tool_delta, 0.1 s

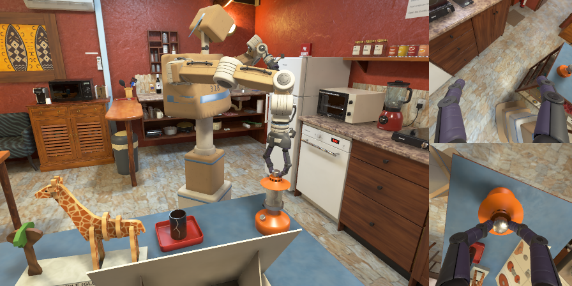R 214 385 832, 0 100 1, 60 1 -80, 22, tips 0 -20 146, 0 19 146. L 409 142 1566, 50 73 -46, -51 -18 -84, 126, tips 0 75 146, 0 -74 147. Base. Camera 614, 0 32 95, 100 0 0

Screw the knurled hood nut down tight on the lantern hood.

R500500500500500558485t500508497i500489496 L500500500500500500500 B500500500
